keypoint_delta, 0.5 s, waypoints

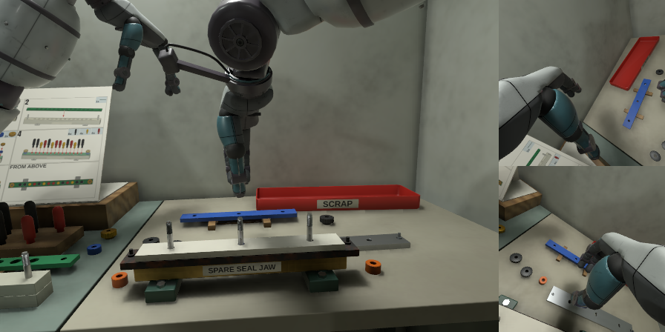R -22 111 502, 1 100 4, -4 -4 100, 55, tips 21 20 153, 33 96 155, 9 96 155. L -216 -70 660, 0 100 0, -53 0 -85, 119, tips 21 13 152, 30 -130 154, 6 -130 154. Base. Camera 242, -1 17 98, 100 3 0

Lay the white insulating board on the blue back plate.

R505508405500499497499501497t500500500i500500500m500500500 L500500500500500500500500500 B500500500
